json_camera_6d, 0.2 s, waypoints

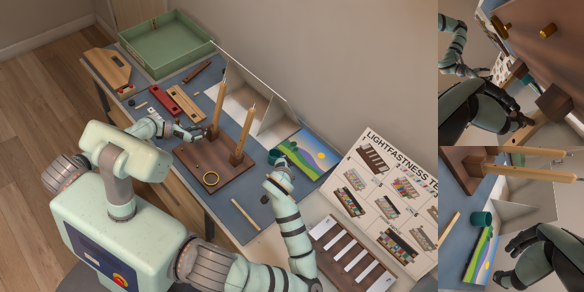R 238 85 1210, 59 26 76, -23 -85 47, 33, tips 13 17 104, 18 62 106, 3 62 105. L -64 -62 1379, 77 -36 53, -62 -64 45, 11, tips 14 -28 105, 18 -51 106, 3 -51 106. Base. Camera 1192, 1 -58 -81
{"right": {"position": [0.238, 0.085, 1.210], "rotation": [-0.772, 0.453, 0.445, -0.227, -0.852, 0.472], "gripper": 0.033, "thumb": [0.013, 0.017, 0.104], "index": [0.018, 0.062, 0.106], "middle": [0.003, 0.062, 0.105]}, "left": {"position": [-0.064, -0.062, 1.379], "rotation": [-0.178, 0.674, 0.717, -0.617, -0.644, 0.453], "gripper": 0.011, "thumb": [0.014, -0.028, 0.105], "index": [0.018, -0.051, 0.106], "middle": [0.003, -0.051, 0.106]}, "base": [0.000, 0.000, 0.000]}

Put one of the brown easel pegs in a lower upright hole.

{"right": {"position": [0.238, 0.085, 1.210], "rotation": [-0.772, 0.453, 0.445, -0.227, -0.852, 0.472], "gripper": 0.033, "thumb": [0.013, 0.016, 0.105], "index": [0.018, 0.063, 0.106], "middle": [0.003, 0.062, 0.105]}, "left": {"position": [-0.064, -0.063, 1.380], "rotation": [-0.178, 0.674, 0.717, -0.617, -0.644, 0.452], "gripper": 0.011, "thumb": [0.014, -0.027, 0.105], "index": [0.018, -0.052, 0.106], "middle": [0.002, -0.051, 0.106]}, "base": [0.000, 0.000, 0.000]}
